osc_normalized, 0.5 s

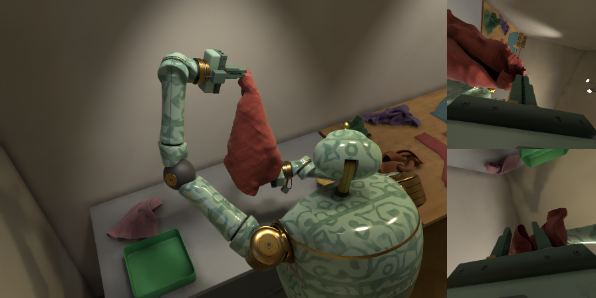R 444 119 256, 29 96 -4, -96 29 0, 43. L 451 136 676, 8 -95 -31, 3 -30 95, 4. Base. Camera -376 512 1152, 72 -26 -64, -39 -92 -6

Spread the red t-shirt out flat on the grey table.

[0.003, 0.002, -0.002, 0.000, 0.000, 0.000, 0.42, 0.000, 0.000, 0.000, 0.000, 0.000, 0.000, 0.98, 0.000, 0.000, 0.000]
